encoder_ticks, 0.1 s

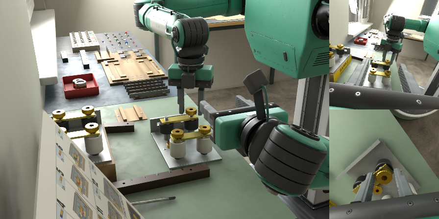R joints 87 0 -88 90 87 -92 -144, 495 145 85, 0 1 -100, -81 59 0, 40. L joints 40 46 0 71 134 -110 -63, 569 437 230, -10 -99 -5, -100 10 1, 58. Torso joints 488. Base. Camera 879 964 504, -32 -85 -42, -93 37 -3
3043,2044,1051,3067,3041,1002,407,40,2498,2576,2053,2859,3577,794,1328,58,488,0,0,2048

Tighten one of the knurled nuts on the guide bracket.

3043,2045,1051,3068,3040,1003,408,40,2498,2576,2053,2859,3577,794,1328,58,488,0,0,2048
